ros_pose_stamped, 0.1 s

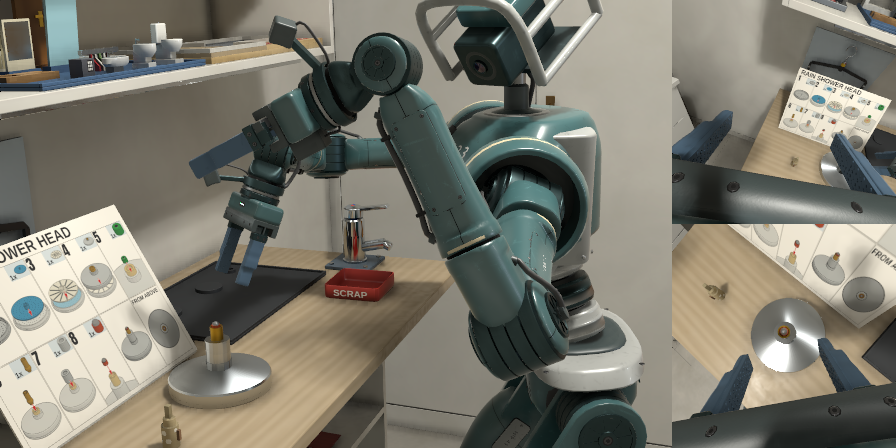R 482 62 190, 35 24 -90, 56 -83 0, 74. L 402 436 446, 88 -17 -44, -17 -98 3, 110. Base. Camera 201 1369 606, 8 -96 -25, -100 -7 -4
right_pose: {position: {x: 0.4820, y: 0.0619, z: 0.1903}, orientation: {x: -0.934, y: -0.284, z: -0.209, w: 0.064}}
right_gripper: {position: 0.0737}
left_pose: {position: {x: 0.4020, y: 0.4361, z: 0.4455}, orientation: {x: 0.846, y: -0.066, z: 0.526, w: 0.058}}
left_gripper: {position: 0.1100}
base: {forward: 0.0000, left: 0.0000, turn_left: 0.000}

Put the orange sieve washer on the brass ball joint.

right_pose: {position: {x: 0.4535, y: 0.0423, z: 0.2043}, orientation: {x: -0.934, y: -0.284, z: -0.208, w: 0.063}}
right_gripper: {position: 0.1097}
left_pose: {position: {x: 0.4020, y: 0.4360, z: 0.4456}, orientation: {x: 0.846, y: -0.066, z: 0.526, w: 0.058}}
base: {forward: -0.0001, left: -0.0001, turn_left: 0.000}
